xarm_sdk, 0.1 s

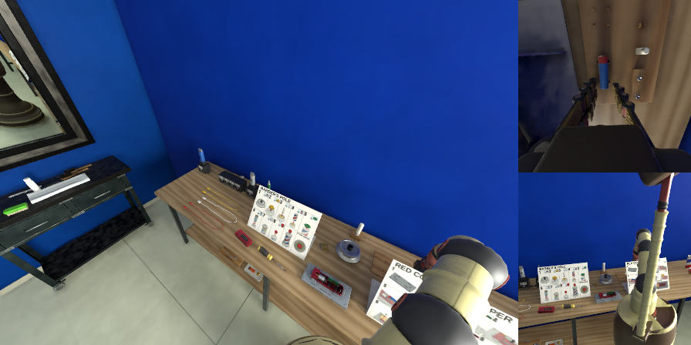R 322 -648 36, 0 0 -100, 70 -71 0, 34. Base. Camera 62 168 1015, 80 -12 -59, -16 -99 0
arm.set_servo_cartesian([322.0, -648.1, 35.8, -179.8, 0.0, 44.4])
arm.set_gripper_position(216)
base.move(0.0, 0.0, 0.0)

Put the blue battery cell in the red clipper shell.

arm.set_servo_cartesian([321.3, -647.9, 35.5, -179.6, -0.1, 44.4])
arm.set_gripper_position(87)
base.move(0.1, 0.1, 0.0)
